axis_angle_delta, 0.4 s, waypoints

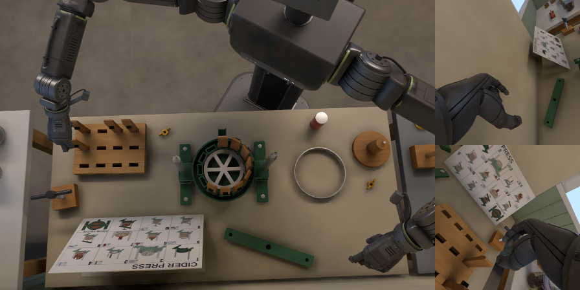R 554 -440 950, 11 -17 -98, 83 56 0, 27, tips 13 19 104, 20 60 106, 6 59 105, -8 33 56, -18 33 50. L 432 399 1142, 10 -4 -99, -93 34 -11, 32, tips 13 -9 104, 13 -70 106, 5 -36 62, -9 -34 56, -18 -32 50. Base. Camera 550 77 2048, -18 -11 -98, -50 87 0

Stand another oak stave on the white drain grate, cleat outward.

right position: 0.2 -2.4 -3.9; rotation: -0.37 -0.19 0.91 1.8; gripper: 2.8; thumb: 0.0 0.0 0.0; index: 0.0 0.0 0.0; ring: 0.0 0.0 -0.1; little: 0.0 0.0 0.0
left position: 0.0 0.0 0.0; gripper: 3.2; thumb: 0.0 0.0 0.0; middle: 0.0 0.0 -0.1; ring: 0.0 0.0 0.0; little: 0.0 0.0 0.0
base: 0.0 0.0 0.0
